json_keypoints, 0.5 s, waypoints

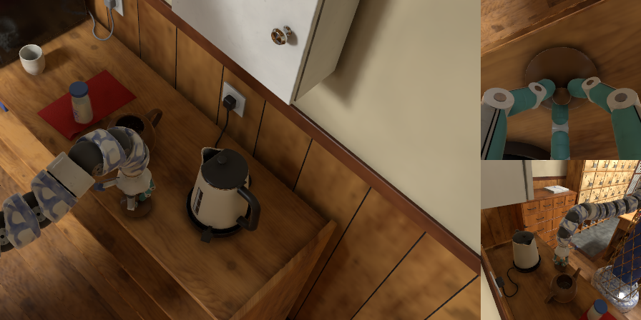R 780 -272 38, 0 0 -100, 79 62 0, 16, tips 0 -15 147, 14 9 147, -14 7 147. Camera 329 -906 1459, 44 31 -84, 70 -71 10
{"arm": {"points": [779.7, -272.1, 158.4, 765.6, -283.5, 38.4, 793.7, -261.4, 38.3], "thumb": [0.0, -15.5, 147.0], "index": [14.3, 8.5, 146.8], "middle": [-13.9, 7.0, 146.6]}}

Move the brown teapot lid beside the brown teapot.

{"arm": {"points": [779.6, -271.8, 157.8, 753.6, -292.7, 37.8, 805.7, -251.7, 37.7], "thumb": [0.0, -30.3, 146.8], "index": [26.8, 15.2, 146.6], "middle": [-26.7, 14.6, 146.4]}}
